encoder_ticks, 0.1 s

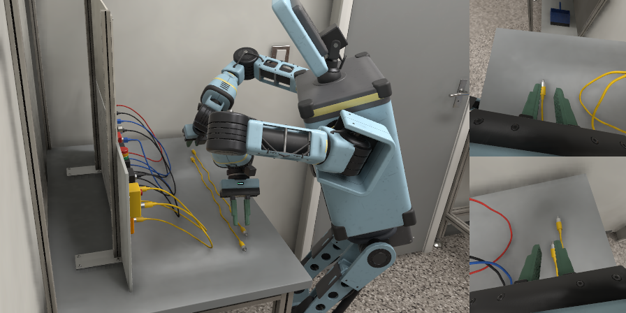R joints 122 30 -118 106 -115 95 -41, 525 -255 83, 31 -56 -77, -88 -48 0, 24. L joints 128 24 -126 128 -81 95 20, 308 236 79, -16 62 -77, 97 24 0, 24. Torso joints 447. Base. Camera 296 1383 848, 4 -90 -44, -99 -7 7
3431,2391,701,3249,736,3128,1587,24,3507,2325,612,3500,1132,3126,2274,24,447,0,0,2048

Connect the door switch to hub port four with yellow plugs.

3406,2388,696,3229,738,3133,1622,24,3486,2339,596,3498,1125,3110,2311,24,447,0,0,2048
